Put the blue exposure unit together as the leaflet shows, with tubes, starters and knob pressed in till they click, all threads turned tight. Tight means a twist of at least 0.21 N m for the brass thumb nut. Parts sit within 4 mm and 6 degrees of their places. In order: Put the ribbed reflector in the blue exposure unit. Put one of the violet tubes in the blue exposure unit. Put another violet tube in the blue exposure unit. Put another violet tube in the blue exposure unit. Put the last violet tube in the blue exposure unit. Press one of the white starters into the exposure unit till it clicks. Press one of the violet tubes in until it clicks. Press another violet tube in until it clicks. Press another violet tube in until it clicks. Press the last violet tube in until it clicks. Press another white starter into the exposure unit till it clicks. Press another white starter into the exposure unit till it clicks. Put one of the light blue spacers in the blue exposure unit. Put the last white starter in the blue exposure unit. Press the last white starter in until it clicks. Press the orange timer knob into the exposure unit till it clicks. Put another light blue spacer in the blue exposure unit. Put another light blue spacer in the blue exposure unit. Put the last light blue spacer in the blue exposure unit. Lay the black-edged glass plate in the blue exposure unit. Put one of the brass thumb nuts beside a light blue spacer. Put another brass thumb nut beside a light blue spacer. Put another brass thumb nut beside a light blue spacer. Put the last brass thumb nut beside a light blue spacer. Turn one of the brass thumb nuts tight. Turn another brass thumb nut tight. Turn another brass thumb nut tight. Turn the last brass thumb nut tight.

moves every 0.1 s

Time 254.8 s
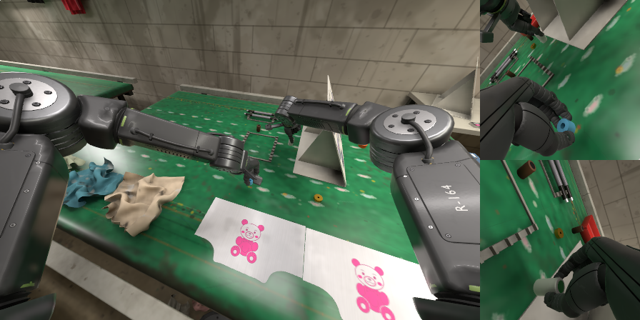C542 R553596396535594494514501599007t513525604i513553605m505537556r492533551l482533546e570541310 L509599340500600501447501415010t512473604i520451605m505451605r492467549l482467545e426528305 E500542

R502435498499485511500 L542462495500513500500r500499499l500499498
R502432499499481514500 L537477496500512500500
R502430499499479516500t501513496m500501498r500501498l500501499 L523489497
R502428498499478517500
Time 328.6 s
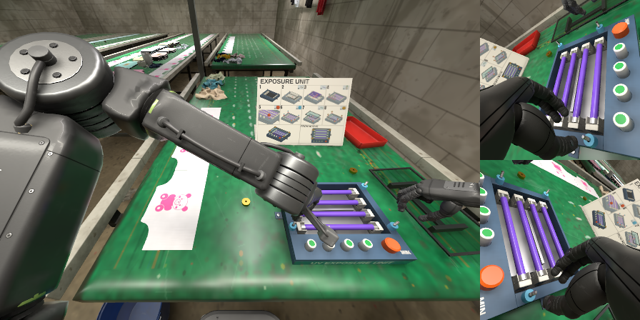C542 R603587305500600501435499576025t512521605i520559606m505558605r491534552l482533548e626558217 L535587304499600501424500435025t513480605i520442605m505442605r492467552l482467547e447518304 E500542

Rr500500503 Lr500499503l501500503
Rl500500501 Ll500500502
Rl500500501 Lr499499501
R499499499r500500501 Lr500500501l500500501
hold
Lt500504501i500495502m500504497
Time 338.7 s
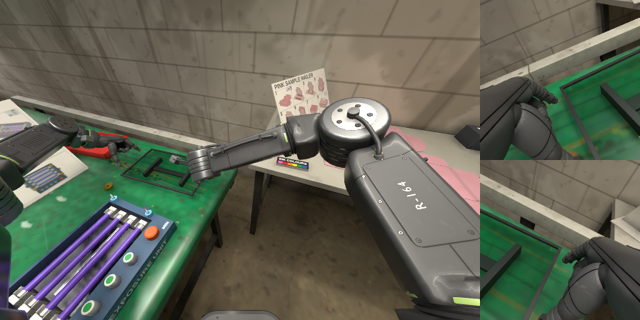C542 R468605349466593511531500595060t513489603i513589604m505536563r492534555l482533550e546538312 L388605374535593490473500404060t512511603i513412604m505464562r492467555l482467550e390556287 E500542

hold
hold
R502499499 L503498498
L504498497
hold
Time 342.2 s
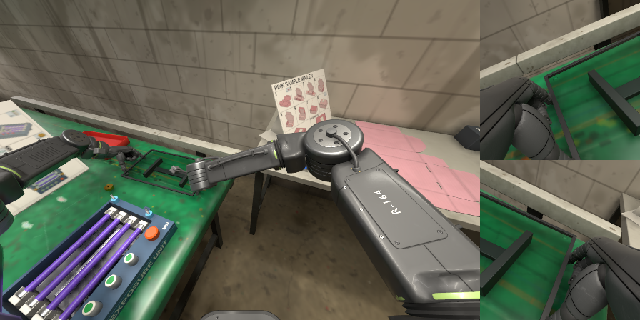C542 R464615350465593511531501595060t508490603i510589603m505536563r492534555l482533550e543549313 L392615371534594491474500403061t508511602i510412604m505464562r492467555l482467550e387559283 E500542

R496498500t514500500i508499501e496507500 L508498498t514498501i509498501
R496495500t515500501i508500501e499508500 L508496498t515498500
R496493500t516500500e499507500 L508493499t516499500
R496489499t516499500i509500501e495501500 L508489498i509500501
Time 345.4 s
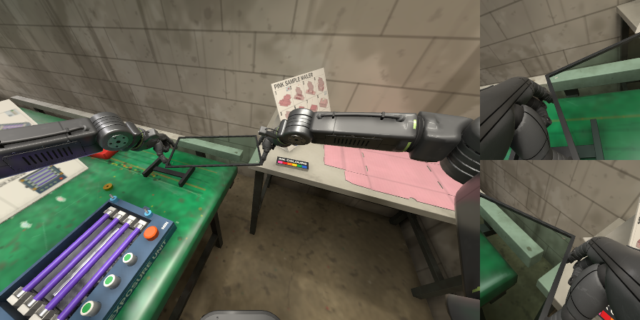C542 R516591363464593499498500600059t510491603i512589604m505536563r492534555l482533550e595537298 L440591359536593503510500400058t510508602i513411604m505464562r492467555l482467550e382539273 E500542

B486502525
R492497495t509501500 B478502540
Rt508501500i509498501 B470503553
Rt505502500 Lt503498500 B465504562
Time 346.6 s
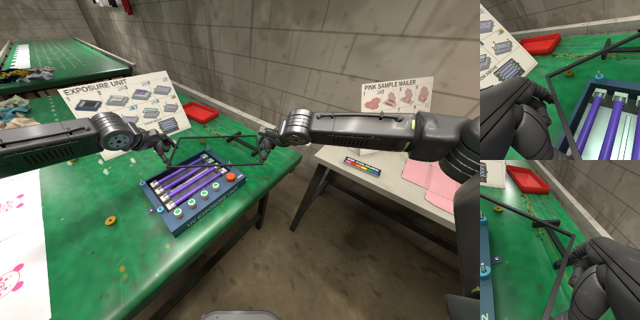C542 R516591364464593500499500600056t509493602i512588604m505536563r492534555l482533550e595538300 L440591360536593504510500400058t511509602i513413604m505464562r492467555l482467550e382539275 E500542

R495499499i510493503 Lt506498500i511503501 B500500501
Ri509493503 Lt506498500i511503501 B500501502
Ri510492503 Lt505499500i511503501 B499502504
Ri509492502 Lt506500500 B499502506
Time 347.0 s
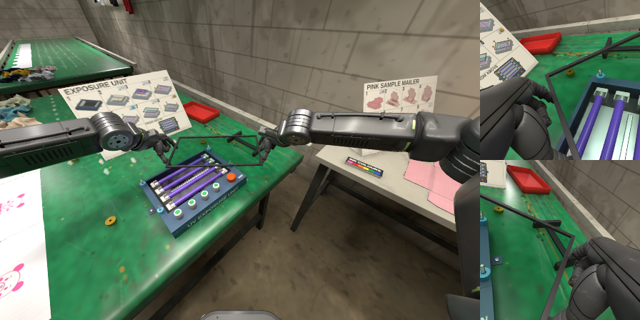C542 R516591363464593499499500600057t509491602i512586605m505536563r492534555l482533550e595537298 L440591359536593503509500400057t510507602i513412604m505464562r492467555l482467550e381539273 E500542

Rt506502500i510492502 Lt505500500i510502501 B499502507
Rt507502500 B499503508
Ri510493502 Lt504499500i510501501 B499503510
Rt504502501 Lt502499500 B498503511
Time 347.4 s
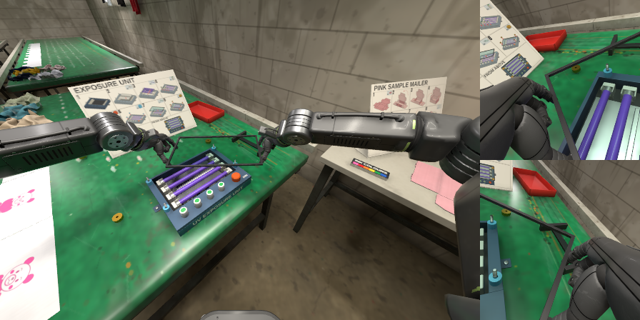C542 R516591363464593500500500600056t510491602i513584605m505536563r492534555l482533550e594537299 L440591359536593503509500400057t510507602i513412604m505464562r492467555l482467550e381539273 E500542

Rt506502501i509492502 Lt506500501 B498504512
Rt505502501 Lt505500500i510503501 B498504513
Rt506502501i509491503 Lt507501500i510505501 B498504514
Lt505500500i510505502 B498504514
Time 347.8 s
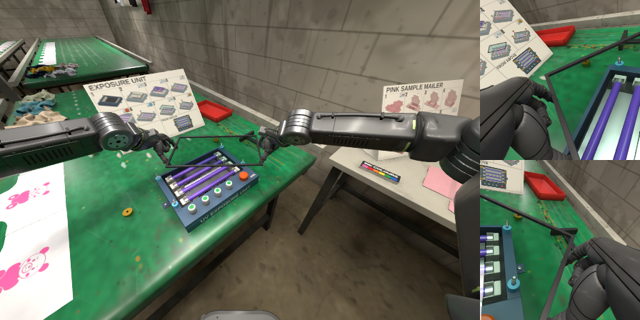C542 R516591363464593500500500600056t510491602i513583605m505536563r492534555l482533550e594537299 L440591359536593503509500400057t510507603i513411604m505464562r492467555l482467550e381539273 E500542

Rt503502500 Lt503500500i510505502 B498505515
Rt504502500 Lt506500500i509506502 B498505516
Li509507502 B498505517
Rt503501500i509494501 Lt505499501i509508503 B498506517
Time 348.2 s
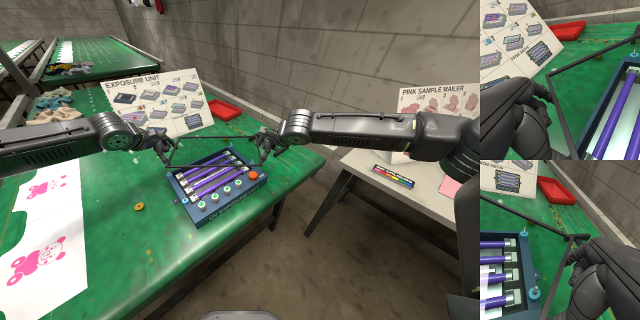C542 R516591363464593500500500600053t510493602i513582606m505536563r492534555l482533550e595537299 L440591359536593503510500400056t510508602i513415604m505464562r492467555l482467550e382539273 E500542

Rt506500500 Lt505499501i509507503 B497506517
Ri510495501 Lt507499501i509508503 B497505517
Lt506499500i508509502 B498505518
B498506518
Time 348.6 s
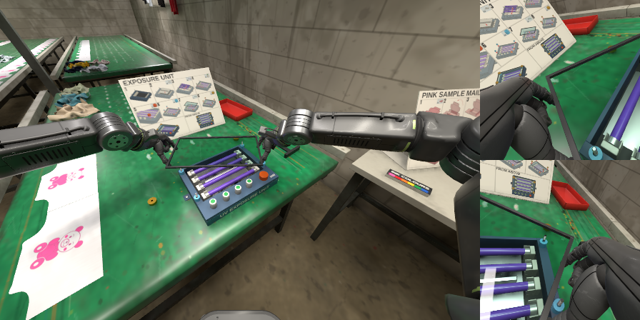C542 R516591363464593500500500600053t510493602i513581605m505536563r492534555l482533550e595537299 L440591359536593503510500400056t510509602i513417606m505464562r492467555l482467550e382539273 E500542

Rt503501501 B497506518
Rt506500501 Lt506498501 B497505517
B498505517
Rt505500500 Lt504498501 B498505516
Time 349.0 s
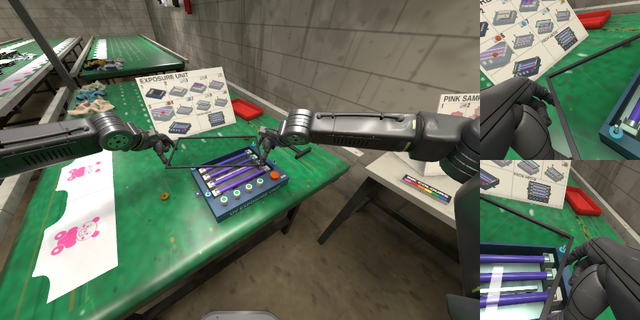C542 R516591363464593500500500600053t509493603i513581606m505536563r492534555l482533550e595537299 L440591359536593504510500400055t510508602i513418605m505464562r492467555l482467550e382539273 E500542

Rt507500500i509495502 Lt507499501 B498505515
Rt508500500 Lt507499500 B498505515
Ri509494502 Li508507502 B498504515
Rt507500500 Lt508500500 B498504513
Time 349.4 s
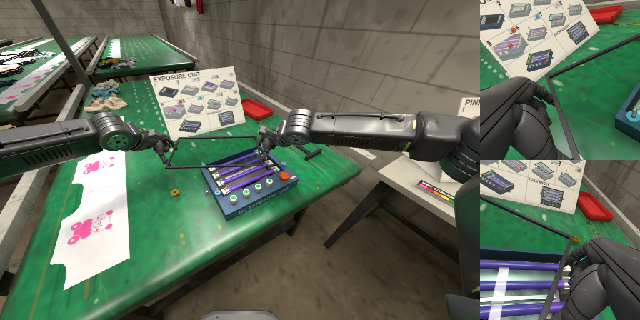C542 R516591363464593499500500600053t510493603i513581606m505536563r492534555l482533550e595537298 L440591359536593503509500400054t510507603i513418605m505464562r492467555l482467550e382539273 E500542

Ri509495501 Lt506500500 B498504512
B498504511
Ri509496501 Lt508499500 B499503510
Ri509497501 Lt507499501 B499503509
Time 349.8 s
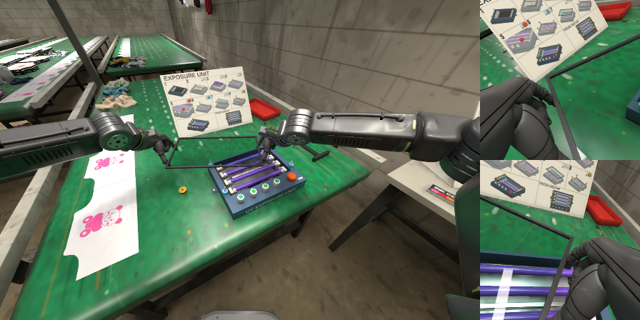C542 R516591363464593499499500600052t510494602i513580606m505536563r492534555l482533550e595537299 L440591359536593503509500400054t510507602i513419606m505464562r492467555l482467550e382539273 E500542

Lt507499500 B499502508
B499502507
B499501505
Lt506499501 B499501503
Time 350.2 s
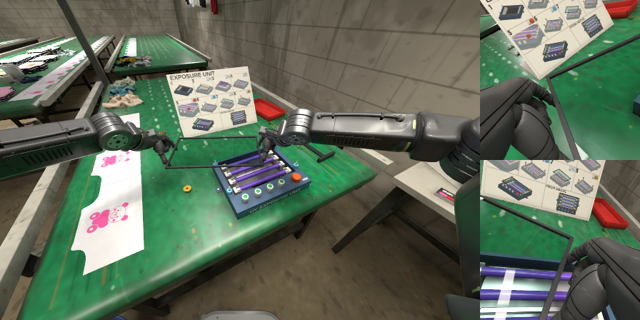C542 R516591363464593499499500600052t510494602i513581606m505536563r492534555l482533550e595537299 L440591359536593503509500400053t510507602i513419606m505464562r492467555l482467550e382539273 E500542

B500501502
B500501502
B499503511
Lt507500500i509505502 B496507524
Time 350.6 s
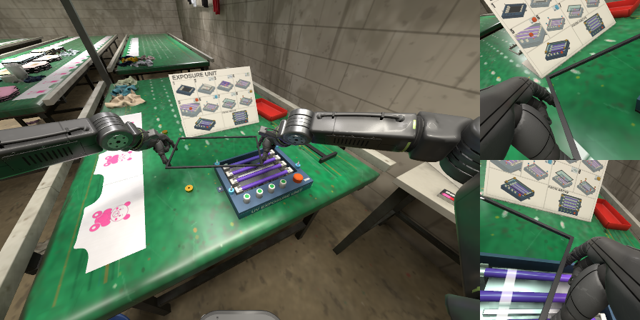C542 R516591363464593499499500600052t510494602i513581606m505536563r492534555l482533550e594537298 L440591359535593503509500400054t509507603i513419606m505464562r492467555l482467550e381539273 E500542

B495510532
B496509526
B499504512
Ri509497501 Li509506501
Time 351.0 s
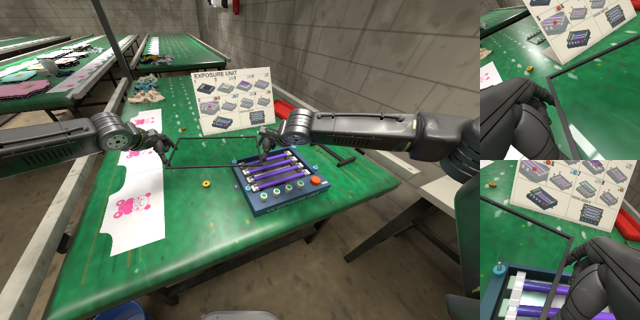C542 R516591364464593500499500600052t510494602i513581606m505536563r492534555l482533550e597537299 L440591359536593504509500400055t510508602i513417606m505464562r492467555l482467550e383539274 E500542

Li509505501
Li509504501
Li509503501
hold
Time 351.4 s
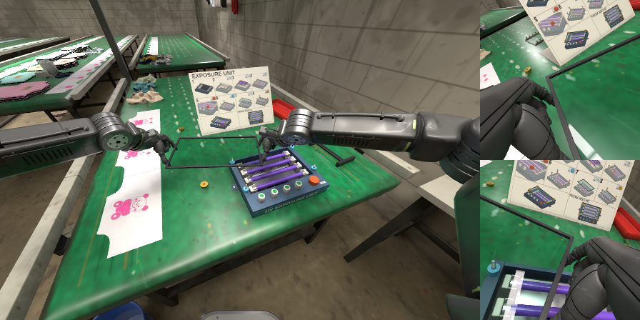C542 R516591363464593499499501600052t510494602i513581606m505536563r492534555l482533550e594537298 L440591359535593503509500400054t510507602i513418605m505464562r492467555l482467550e381539273 E500542

hold
hold
hold
R502499499501496500500i509496501 L517499496500501501500i509504501
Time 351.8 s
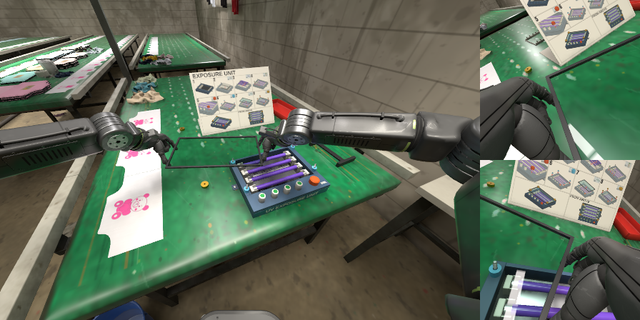C542 R516591363464593499499500600052t510494602i513581606m505536563r492534555l482533550e595537298 L440591359536593503509500400054t510507602i513418605m505464562r492467555l482467550e382539273 E500542

R511499501501494500500 L526499493500499500500
R523500504500492500500 L539500490500497500500i509505501
R532501506500490500500 L548501489500495501500
R538502507501489500500 L555502487500494501500
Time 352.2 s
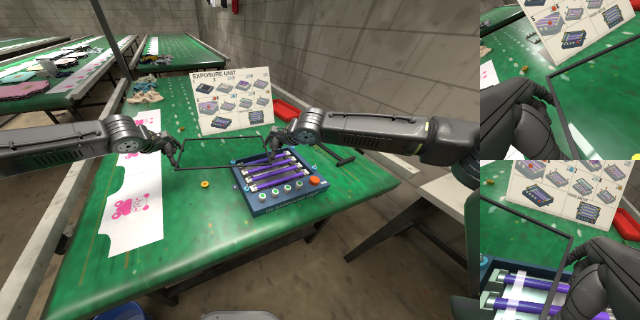C542 R524592365464593497494501600052t510494602i513580606m505536563r492534555l482533550e600539295 L448592357535593505515499401054t509507602i513419605m505464562r492467555l482467550e384538277 E500542

R540502508501489500500 L558502487501494501500i508505502e528488532
R541502508501489500500i509496501 L559502486501494500500i508505502e533488534
R540502508501488500500i509495502 L559502486501494500500i508506502e539488536
R540502508501488500500 L560502486500494500500
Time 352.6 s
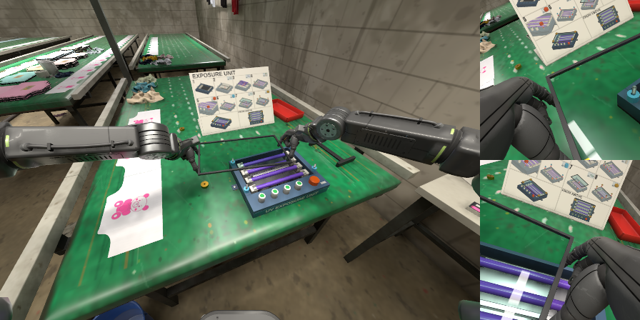C542 R540593369464593494484500599052t510494602i513580606m505536563r492534555l482533550e607544290 L465593353534594509525500403054t510507602i513419606m505464562r492467555l482467550e393534287 E500542

R540503508501488500500 L560502487500494500500
R539502508501489499500 L561502487500494500500
R538503508500489499500 L560503487500494500500e554494533
R534505506500489499500i509495501 L555505488501494500500e554496529
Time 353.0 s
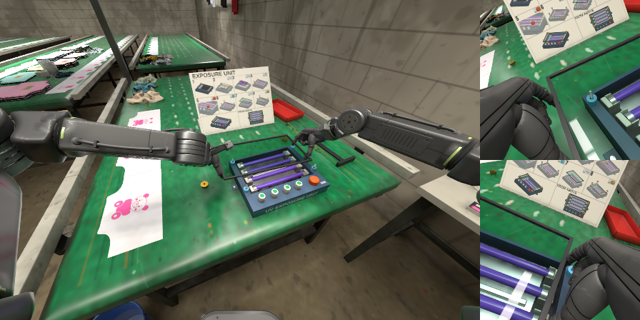C542 R554594373465593491475500597052t510494602i513581606m505536563r492534555l482533550e610549287 L481594350533594511533500406054t510507602i513419606m505464562r492467555l482467550e407532298 E500542

R528509505500490500500i509496501 L549508490501495500500e552494524
R516514502i509497501 L535513493e542494516
R505516499 L522516496e529498511
R497512497 L511512499
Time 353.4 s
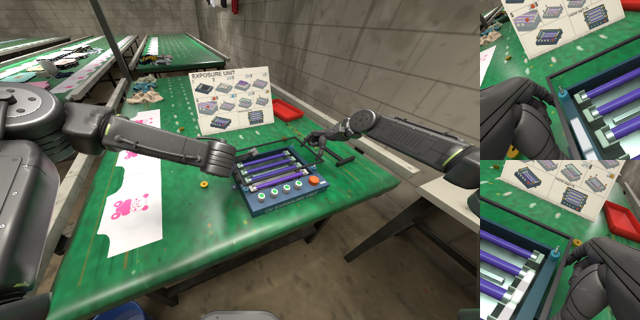C542 R565599375465593488467500594052t510494602i513581606m505536563r492534555l482533550e609553287 L494599347532594514541500409054t510507602i513419606m505464562r492467555l482467550e420530304 E500542

Ri509497501
L505501500
R491499496
hold
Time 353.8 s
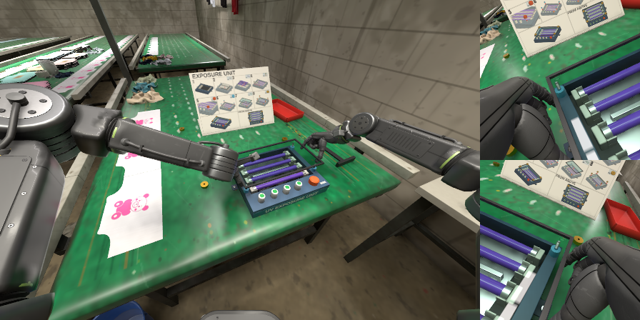C542 R566601375465593487467500594052t509494602i513581606m505536563r492534555l482533550e610553287 L495601346532594514541500409054t510507602i513419606m505464562r492467555l482467550e422531305 E500542

hold
hold
Ri509498501
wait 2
R491498497501497500500 L505497500i508505501
R489497496503498500500 L503496500502503501500
R488497495504498501500 L502497499503503501500
R488499495 L502500499503503501500
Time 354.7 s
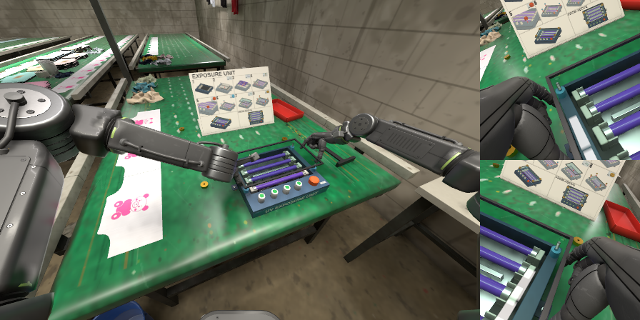C542 R565601375465593489467498595052t509494602i513582606m505536563r492534555l482533550e610554287 L495600346532593516540502409054t510507602i513419605m505464562r492467555l482467550e421531304 E500542

R489502495 L503503500
R490505496 L504505500
R491506496 L504505501i509505502
R491506496 L505505500
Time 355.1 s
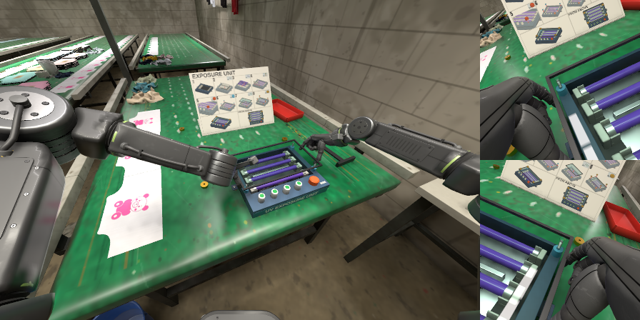C542 R565603375464593490467497595052t509494602i513582606m505536563r492534555l482533550e611555286 L494602346531593517540503409054t510507602i513419605m505464562r492467555l482467550e421532305 E500542

R491505496 L505505500
R491505497 L505505500
R491505497 L505505500
R491505497 L505505501
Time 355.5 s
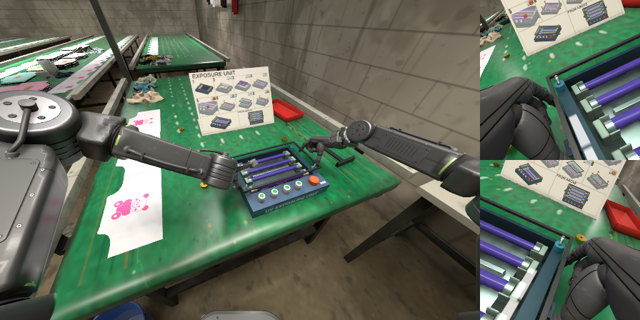C542 R565605375464593491467497594052t509494602i513582606m505536563r492534555l482533550e611556287 L494605346531593517540503408054t510507602i513419606m505464562r492467555l482467550e421534305 E500542

R491505497i508498501 L505505501
R491503496 L505503500
L505501500i509505501
hold
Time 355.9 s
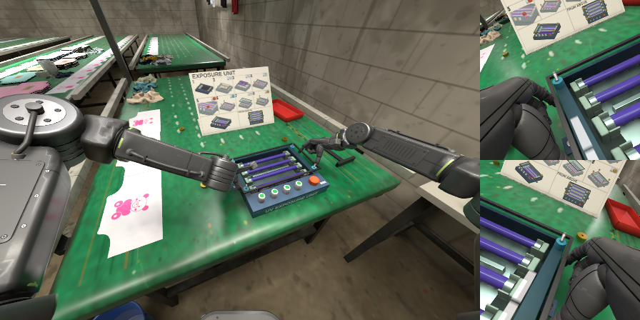C542 R565607375464593491467497594053t509494602i513582606m505536563r492534555l482533550e610556287 L494606346532593517540503409054t511508602i513419606m505464562r492467555l482467550e422535306 E500542

hold
R491500497
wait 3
R495499498e497498504 L500499499
R500500500 L495499497i509505502
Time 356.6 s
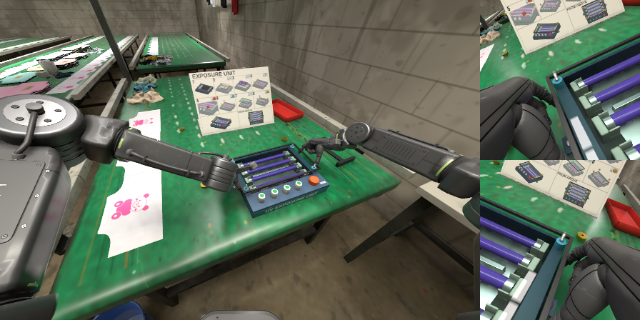C542 R565607375464593490467497594053t510494602i513582606m505536563r492534555l482533550e610556287 L494607346532593517540503408054t511508602i514419606m505464562r492467555l482467550e421535306 E500542

R503500501i508498500 L493499496
R504499501i506499500 L492499496e496498497
R506499502t502500500i505500500 L492499495t499501501i503504501
R507498502t499498501i503501500 L492499495t497503501i500502500
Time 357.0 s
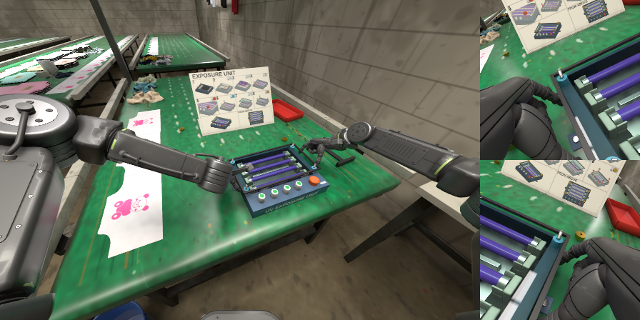C542 R567607376464593490466497594052t516493603i520580606m505536563r492534555l482533550e610557287 L492607345532593517539503408052t516508603i521423607m505464562r492467555l482467550e419535305 E500542

Rt497497501i501500500 L493499497i497497499
R502499500t497497500i495505499 Li493489497
Ri493508498 Li494488497
Rt499499500i493507498 Li495491498
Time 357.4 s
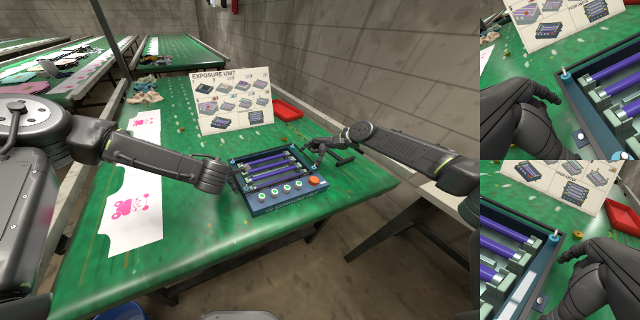C542 R568607377465593490465497594058t513490603i518585605m505536563r492534555l482533550e610557288 L490607345532593516538503408059t513510603i515415605m505464562r492467555l482467550e418534304 E500542

Ri495504499
hold
hold
hold
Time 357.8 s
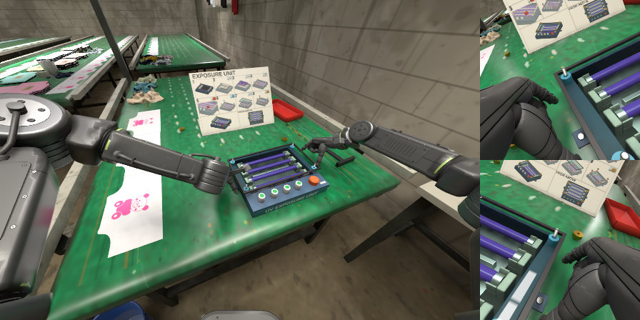C542 R568607377465593490465497594060t512489603i513587604m505536563r492534555l482533550e610557288 L490607345532593516538503408060t513510603i513413605m505464562r492467555l482467550e418534304 E500542

R498499499 L497500499
hold
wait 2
L499499500
hold
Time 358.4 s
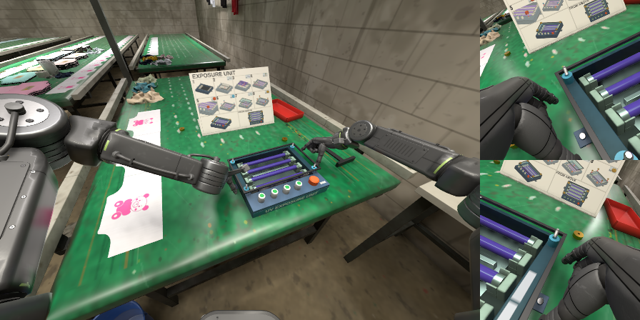C542 R568607377465593490465497594060t512489603i513587605m505536563r492534555l482533550e610557288 L490607345532593516538503408060t513510603i513413605m505464562r492467555l482467550e417534304 E500542

hold
hold
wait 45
R499492499 L499493499
R499484499 L499485499
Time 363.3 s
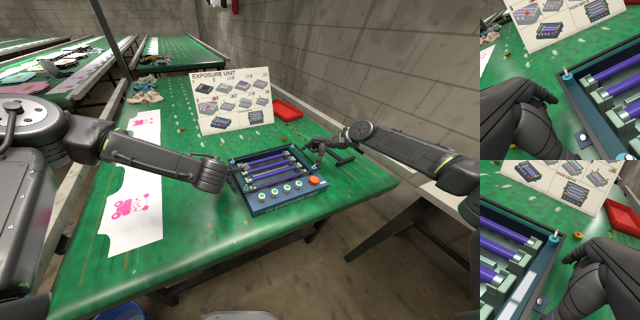C542 R568606377465593490465497594060t512489603i513587605m505536563r492534555l482533550e610557288 L489606345532593516538503408060t513510603i513413605m505464562r492467555l482467550e417534304 E500542

R499473499 L499474499
R499464499 L500466498e497479491
R499457498e500481500 L500458499e498476489
R498455498501500498500 L500456499499500502500e499473488
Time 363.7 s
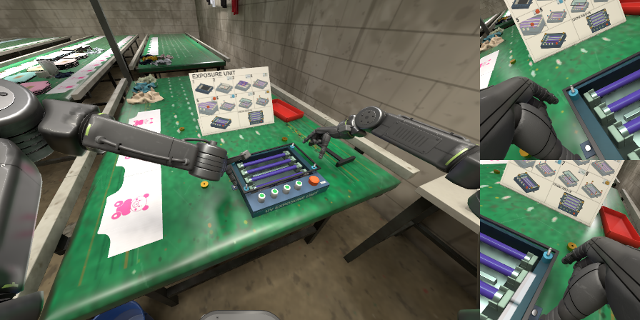C542 R568594377465593490465497594060t512489603i513587605m505536563r492534555l482533550e610553287 L490594345531593516538503408060t513510603i513413605m505464562r492467555l482467550e416528301 E500542

R497463498504500488500 L501464500495500511500e517466491
R496474498507500476500 L502475500490499521500e541456492
R495484498508500471500 L503485500487499526500e554455492
R496490498507501474500 L503490500488499524500e554462491
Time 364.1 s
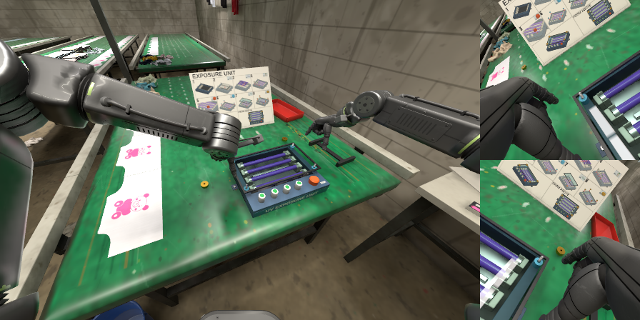C542 R568586377489599497465499594060t512489603i513587605m505536563r492534555l482533550e609544287 L490586345510599505538501408060t513510603i513413605m505464562r492467555l482467550e426514298 E500542

R497494499505501483500 L502494500492500515500e538476493
R498497499503500491500 L500497499496500508500e520489497
L499499499
hold
